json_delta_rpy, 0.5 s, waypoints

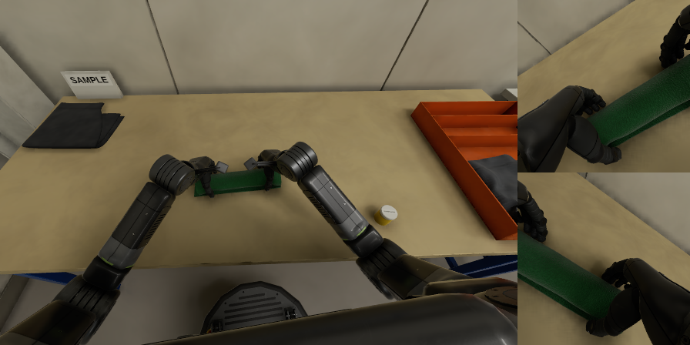R 470 -85 26, -1 18 -98, 100 5 0, 75, tips 15 2 124, 21 92 126, 4 92 125, -13 92 122, -27 90 109. L 469 82 25, -1 -16 -99, -100 5 0, 75, tips 15 -2 124, 21 -92 125, 4 -92 125, -12 -92 122, -28 -94 108. Base. Head -8 52. Camera 81 -10 587, 58 -9 -81, -14 -99 0

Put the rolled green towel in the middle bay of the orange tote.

{"right": {"position": {"x": -0.7, "y": 0.6, "z": -9.0}, "rotation": {"roll": -0.1, "pitch": -0.9, "yaw": 0.0}, "thumb": {"thumb_x": 0.1, "thumb_y": 0.7, "thumb_z": 0.0}, "index": {"index_x": -0.1, "index_y": -0.7, "index_z": -0.1}, "middle": {"middle_x": 0.1, "middle_y": 0.1, "middle_z": -0.1}, "ring": {"ring_x": 0.0, "ring_y": 0.2, "ring_z": 0.0}, "little": {"little_x": -0.7, "little_y": 3.0, "little_z": -1.1}}, "left": {"position": {"x": 0.6, "y": -0.6, "z": -8.6}, "rotation": {"roll": -0.7, "pitch": -1.3, "yaw": 0.5}, "thumb": {"thumb_x": 0.1, "thumb_y": -0.7, "thumb_z": 0.0}, "index": {"index_x": 0.0, "index_y": -0.2, "index_z": 0.0}, "middle": {"middle_x": 0.0, "middle_y": -0.2, "middle_z": 0.0}, "ring": {"ring_x": -0.2, "ring_y": 0.3, "ring_z": -0.1}, "little": {"little_x": 0.0, "little_y": 0.5, "little_z": 0.0}}, "base": {"forward": 0.0, "left": 0.1, "turn_left": 0.0}}
